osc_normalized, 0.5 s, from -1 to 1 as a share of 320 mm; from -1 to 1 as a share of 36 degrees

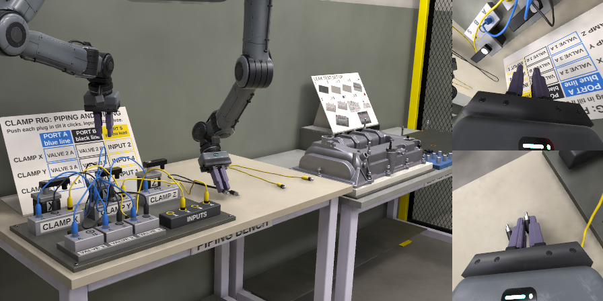R 154 -192 34, -67 -13 -73, -19 98 0, 12. L 185 174 226, 22 -7 -97, 31 95 0, 20. Base. Camera -1422 297 537, 93 -29 -22, -30 -96 2

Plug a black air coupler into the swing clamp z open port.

[0.044, 0.062, 0.157, 0.157, -0.356, 0.164, 1.00, 0.000, 0.000, 0.000, 0.000, 0.000, 0.000, 0.57, 0.000, 0.000, 0.000]
